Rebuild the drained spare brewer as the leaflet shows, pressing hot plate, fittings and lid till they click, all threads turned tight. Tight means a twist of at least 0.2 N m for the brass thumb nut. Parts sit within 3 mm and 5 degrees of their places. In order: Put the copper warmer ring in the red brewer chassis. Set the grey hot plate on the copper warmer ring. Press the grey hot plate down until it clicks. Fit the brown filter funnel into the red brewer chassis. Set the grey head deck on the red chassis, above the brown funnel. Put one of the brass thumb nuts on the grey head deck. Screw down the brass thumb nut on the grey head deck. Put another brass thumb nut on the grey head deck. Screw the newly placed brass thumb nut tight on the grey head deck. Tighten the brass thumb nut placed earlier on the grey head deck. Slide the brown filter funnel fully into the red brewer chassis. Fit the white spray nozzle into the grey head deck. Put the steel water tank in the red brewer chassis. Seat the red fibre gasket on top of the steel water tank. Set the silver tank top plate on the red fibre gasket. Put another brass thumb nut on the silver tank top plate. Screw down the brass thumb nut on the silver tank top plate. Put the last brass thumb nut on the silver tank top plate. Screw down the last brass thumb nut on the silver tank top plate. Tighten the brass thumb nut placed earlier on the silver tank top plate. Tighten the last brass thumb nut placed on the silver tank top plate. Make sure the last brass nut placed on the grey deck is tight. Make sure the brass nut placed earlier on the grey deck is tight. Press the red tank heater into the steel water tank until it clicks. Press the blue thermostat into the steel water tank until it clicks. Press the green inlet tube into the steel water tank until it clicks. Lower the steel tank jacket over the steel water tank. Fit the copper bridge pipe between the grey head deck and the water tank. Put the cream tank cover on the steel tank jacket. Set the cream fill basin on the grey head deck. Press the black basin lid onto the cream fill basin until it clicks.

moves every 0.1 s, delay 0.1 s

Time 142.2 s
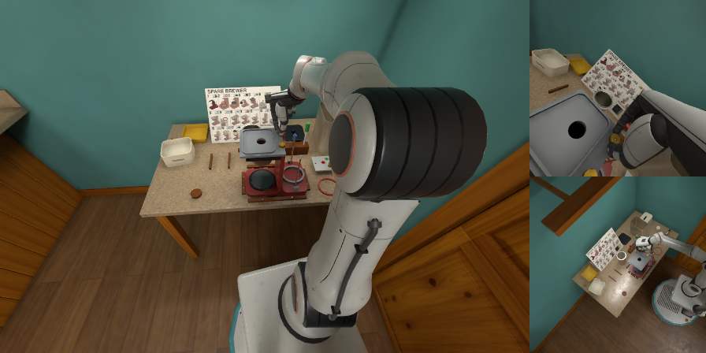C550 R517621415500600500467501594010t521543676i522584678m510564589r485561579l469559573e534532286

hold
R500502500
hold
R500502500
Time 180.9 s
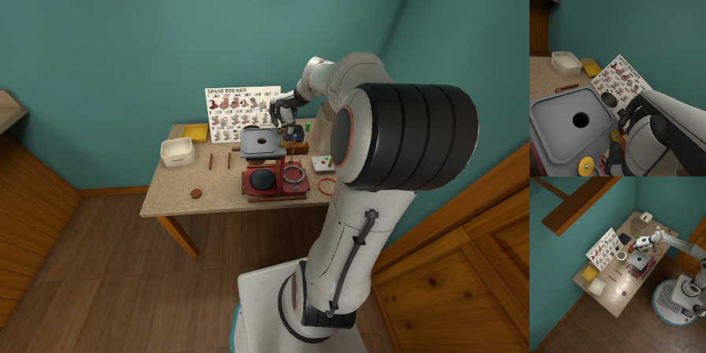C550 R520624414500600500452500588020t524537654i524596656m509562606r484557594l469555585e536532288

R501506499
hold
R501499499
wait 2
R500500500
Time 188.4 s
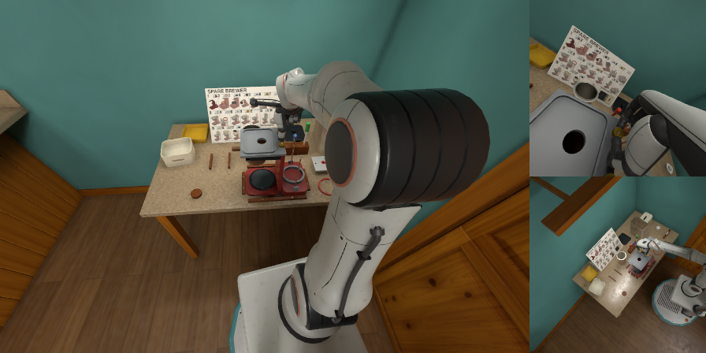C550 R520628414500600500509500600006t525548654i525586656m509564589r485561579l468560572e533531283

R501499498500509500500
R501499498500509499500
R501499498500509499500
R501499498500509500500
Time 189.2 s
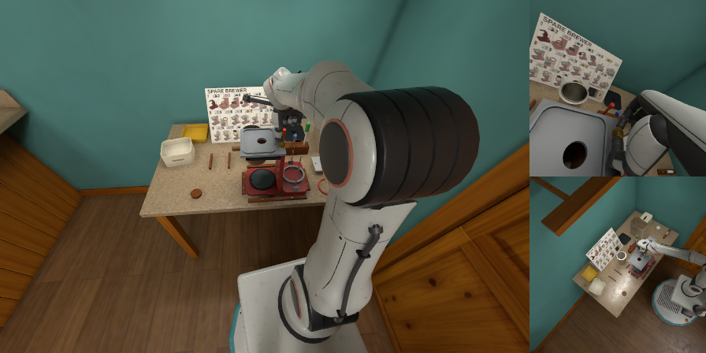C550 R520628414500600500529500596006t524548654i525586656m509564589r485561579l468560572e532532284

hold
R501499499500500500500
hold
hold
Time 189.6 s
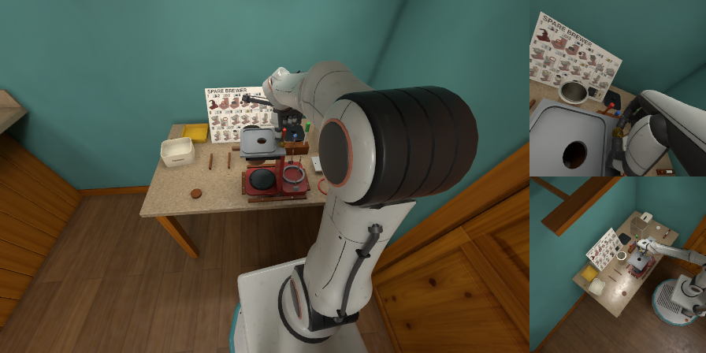C550 R520628414501600500529499596006t524548654i526586656m509564589r485561579l468560572e532532284

hold
R501499499500500500500
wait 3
Rt508522490i504478489
Rt504511496i502489495
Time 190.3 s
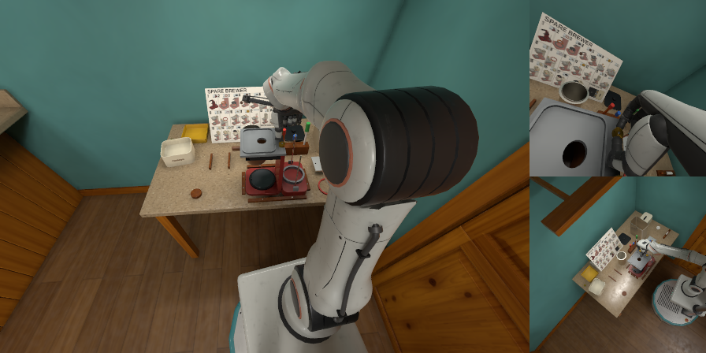C550 R520628414501600501528499596006t524548654i526586656m509564589r485561579l468560572e532532284

R500499499t499500500i498500500
Rt498499500i496500500r501500500l499500500
Rt500499500i499501500
Rt501498499i499501499
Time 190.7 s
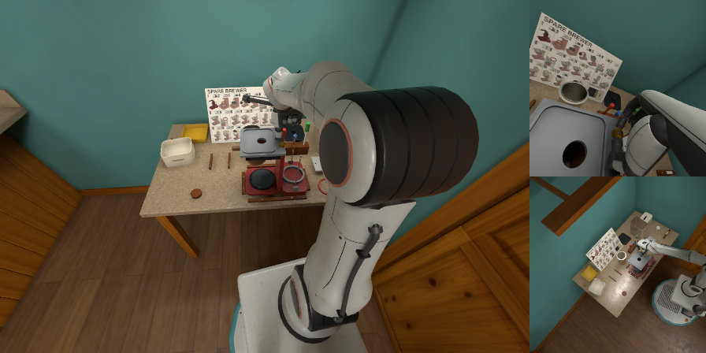C550 R520627414501600501529499596008t523546655i526587657m509564589r486561579l468560572e532532284

Rt501497499i499503499r499500500l501500500
Rt500491500i498509499m500498507r499497504l502498504
Rt500493501i498509500m500497510r500497509l502497507
Ri499505501m500498510r500497509l501498505
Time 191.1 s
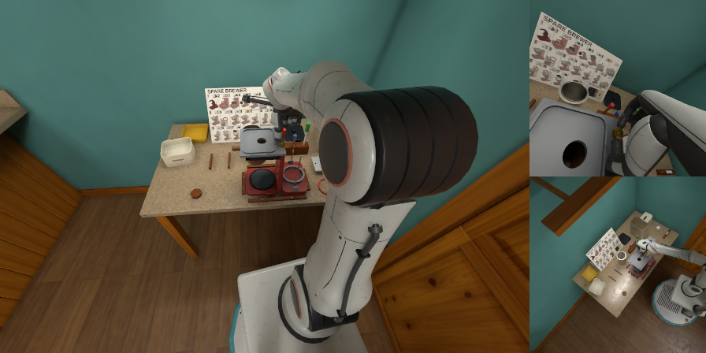C550 R520628414501600500529499596015t524541654i525592656m509563591r486560580l468559573e532532284

Rm500500509r500500503l502497505
R500497499m500501506r500500503l501498504
R501494499500502501500m500501504r500500503l501499504
R501489499
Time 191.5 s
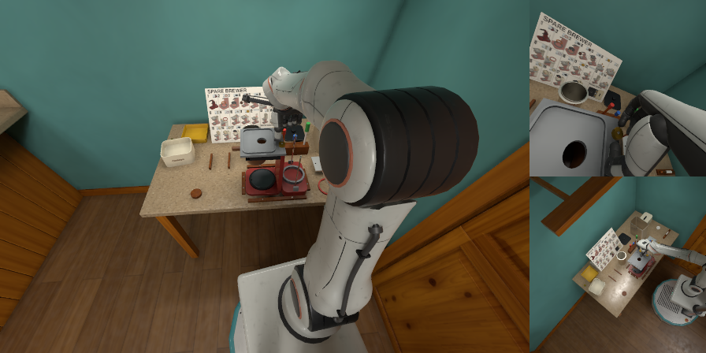C550 R520627414501600500529499596021t524537655i524597657m509561604r486557589l470555581e532531284

R500484499i500499500r500500503l500501502
R500484499r500500503
R500487499
R501493499
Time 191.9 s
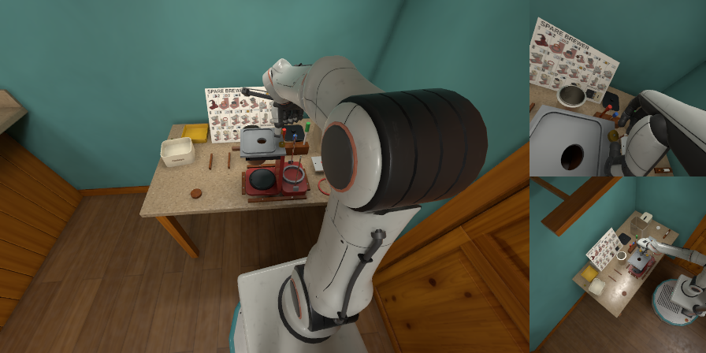C550 R520622414500600501531499595021t524537655i524596657m509562605r486557593l469556584e532531282

hold
hold
hold
R500499498500498500500
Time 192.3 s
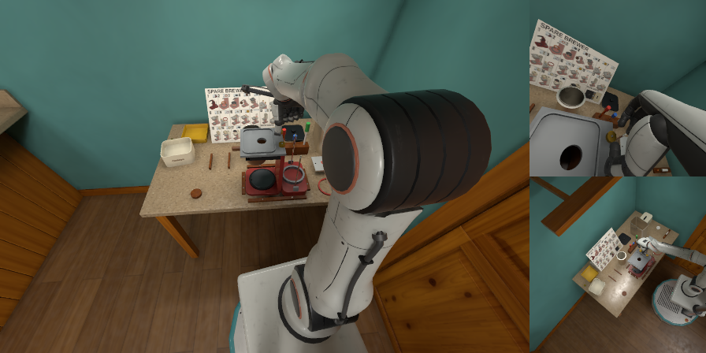C550 R520620414500600500531500595021t524537655i524596657m509562605r486557594l469556584e532531282

R500498495500496500500
R501498492500492500500
R502497489500488500500
R502496485500485500500
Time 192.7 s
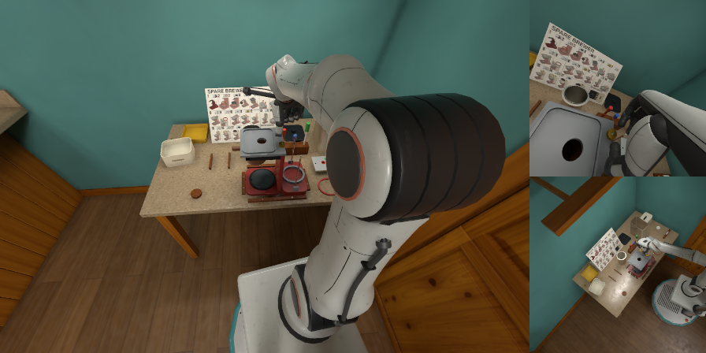C550 R520620412501600500522500598021t524537655i524596657m509562605r486557594l469556584e533531280

R501496483500483501500
R502496483500482501500
R502496484499482501500
R502495483499482501500
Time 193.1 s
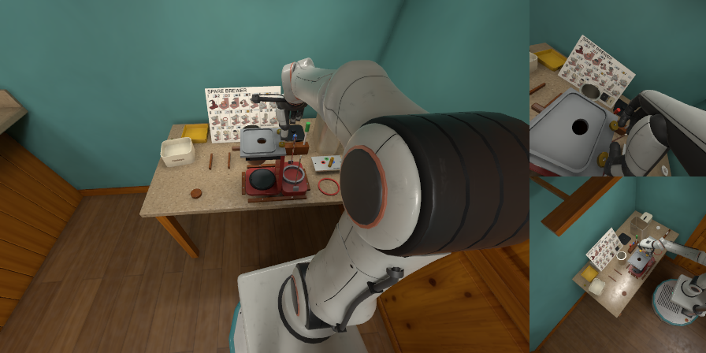C550 R520618405501600500496500600021t524537655i524596657m509562605r486557594l469556584e534530273

R502496483499482501500
R501498483500482501500
R501500485500484501500
R501503488499487501500
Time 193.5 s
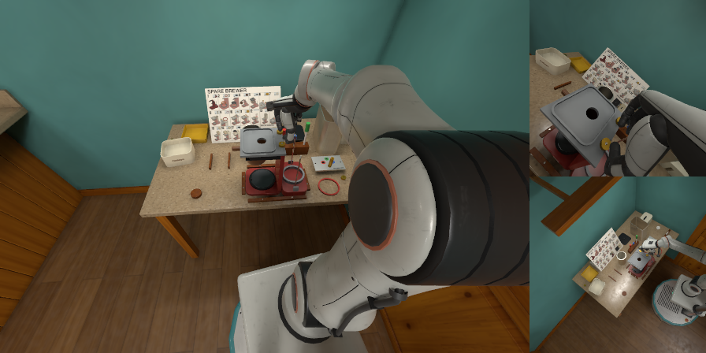C550 R521617398501600501470500595021t524537655i524596657m509562605r486557594l469556584e534530268

R501505490499490501500
R501507494499494501500
R500507496499497501500
R500505498
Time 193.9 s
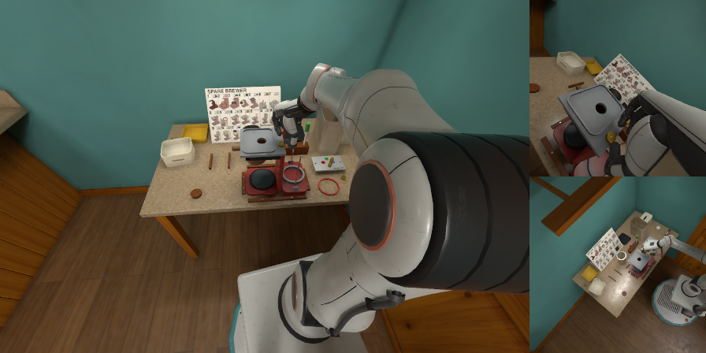C550 R521620395500600500457500590021t524537655i524596657m509562605r486557594l469556584e534530267

R501502499
R501500500500500500500
hold
hold
hold
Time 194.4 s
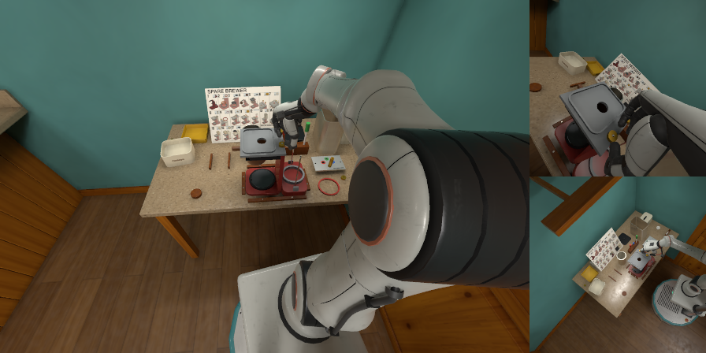C550 R521621394500600500457500590021t524537655i524596657m509562605r486557594l469556584e534530268

R500505499
R500510500501500499500
R500513500
R500511500501500500500
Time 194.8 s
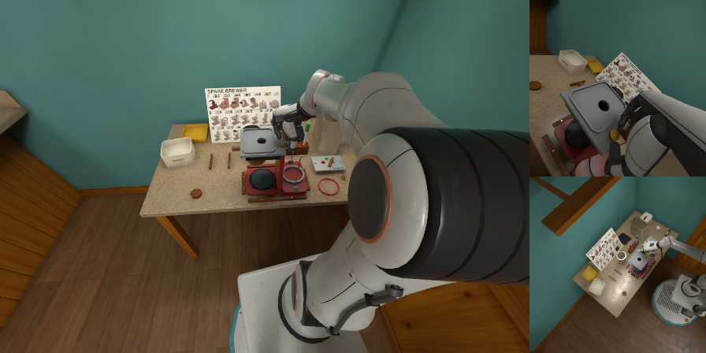C550 R521624395501600500457500590021t524537655i524596657m509562605r486557594l469556584e534530268

R501507500
R501502500
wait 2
R500500499
R500501500
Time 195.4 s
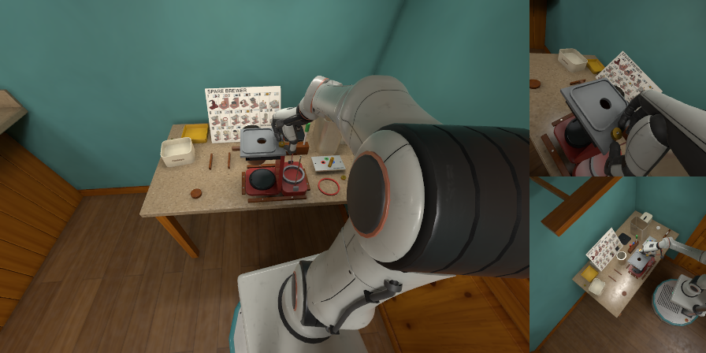C550 R521627395501600501457500590021t524537655i524596657m509562605r486557594l469556584e535530269

R500502500
R500503500
R500503499
R501503499
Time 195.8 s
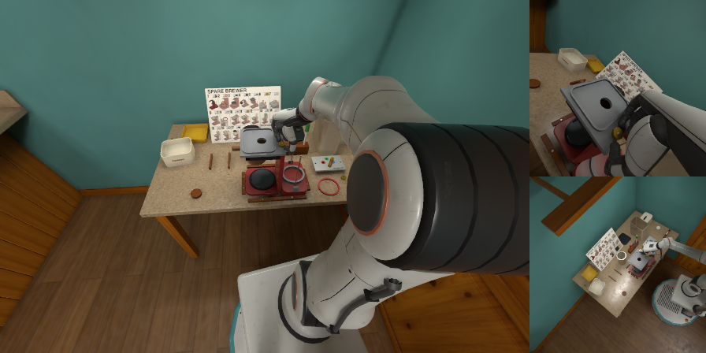C550 R521628395501600501457500590021t524537655i524596657m509562605r486557594l469556584e535530270

R501499499
hold
hold
hold
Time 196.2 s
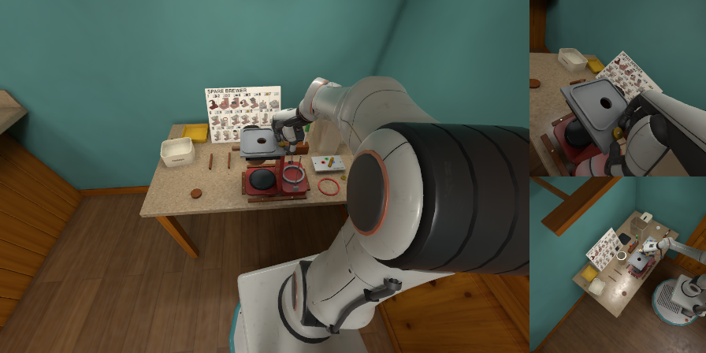C550 R521628395501600501457500590021t524537655i524596657m509562605r486557594l469556584e535530270

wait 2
Rt501504500i501495500
Rt501505500
Ri500495500
Rt500502500i500495500
Rt500502500i501495500
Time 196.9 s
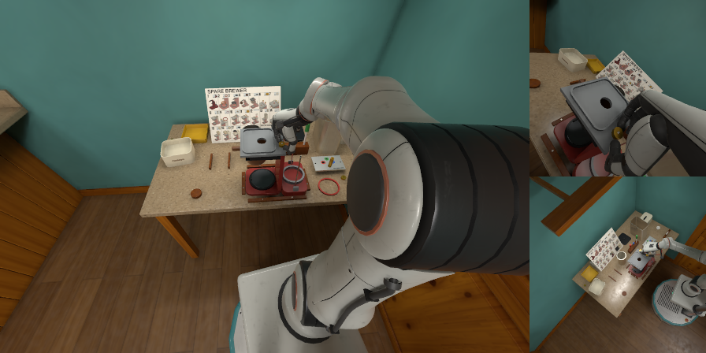C550 R521628395501600501457500590014t525541655i525591657m509562605r486557594l469556584e535530270

Rt500502500i501494500
Rt500503500i500500499
Rt500504500
Rt500504499
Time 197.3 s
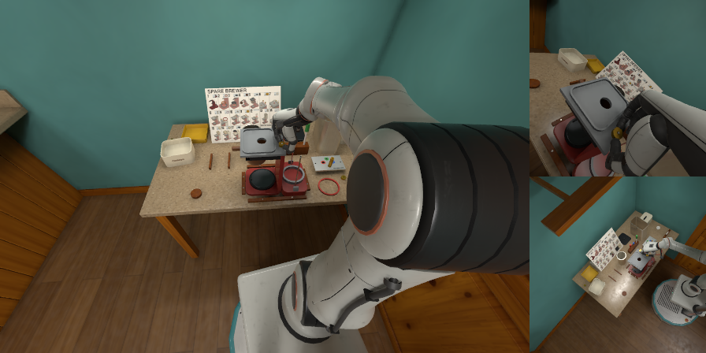C550 R521628395501600501457500590010t525544655i525588657m509562605r486557594l469556584e535530270

Rt500502498i501495498r500500499
Rt501507496i502489496m500500496r500500496l501500497
Rt501512494i502484493l501501496
Rt501512495m500500495r500500496
Rt501513495i503486494m500500495r500500496l501501496
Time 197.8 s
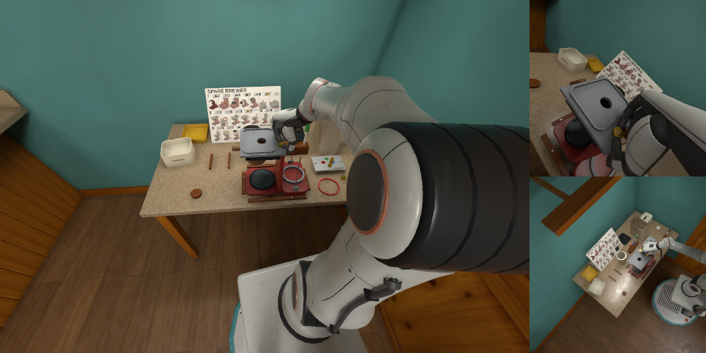C550 R521628395501600501457500590007t525546654i525587656m509562602r486557591l470556582e535530270

Rr500500496
Rm500500496r500501496l501501497
Rm500500496r500501496l500501497
R500499499500501500500
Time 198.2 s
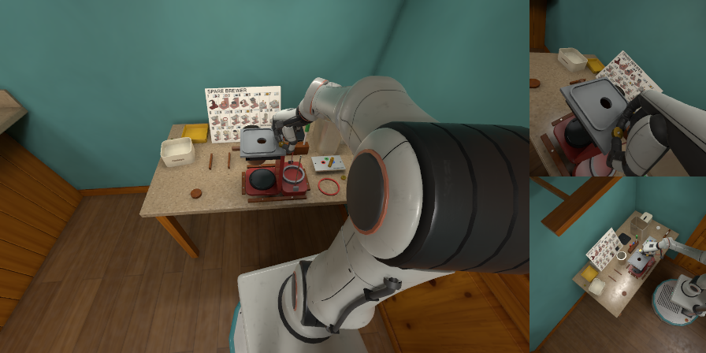C550 R521628395501600501457500590006t524547654i526586656m509562596r486557586l470557577e535530270

R500499499500504500500m500500496r499501496l500501497
R500499498500507500500
R500499498500508500500m500501497r500502498l500501498
R501499498500507500500
